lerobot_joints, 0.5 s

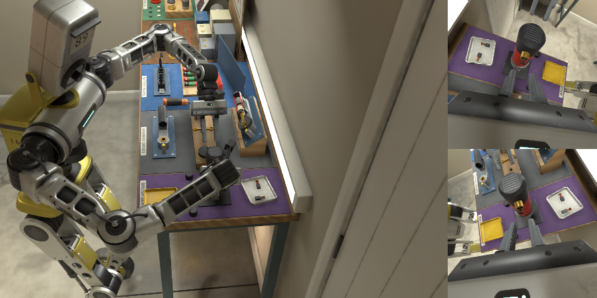R joints 81 25 -71 73 -66 81 -55, 495 -9 177, -20 63 -75, 97 23 -7, 25. L joints 93 67 -91 114 -69 54 -23, 439 157 176, 21 -63 -75, -91 -40 7, 28. Torso joints 426. Base. Camera 646 -914 1144, -11 72 -68, 98 19 4
{"right_j1.pos": 81.0, "right_j2.pos": 24.8, "right_j3.pos": -71.5, "right_j4.pos": 73.2, "right_j5.pos": -66.0, "right_j6.pos": 80.9, "right_j7.pos": -55.0, "right_grip.pos": 23, "left_j1.pos": 93.1, "left_j2.pos": 66.5, "left_j3.pos": -90.7, "left_j4.pos": 114.2, "left_j5.pos": -68.7, "left_j6.pos": 53.8, "left_j7.pos": -23.4, "left_grip.pos": 25, "t1.pos": 426.5, "forward.pos": 0.0, "left.pos": 0.0, "turn_left.pos": 0.0}

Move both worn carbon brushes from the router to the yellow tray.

{"right_j1.pos": 80.4, "right_j2.pos": 23.0, "right_j3.pos": -69.3, "right_j4.pos": 70.7, "right_j5.pos": -64.4, "right_j6.pos": 81.7, "right_j7.pos": -62.4, "right_grip.pos": 23, "left_j1.pos": 91.9, "left_j2.pos": 65.8, "left_j3.pos": -88.6, "left_j4.pos": 112.6, "left_j5.pos": -66.1, "left_j6.pos": 52.6, "left_j7.pos": -32.1, "left_grip.pos": 25, "t1.pos": 426.4, "forward.pos": -0.1, "left.pos": -0.1, "turn_left.pos": 0.0}
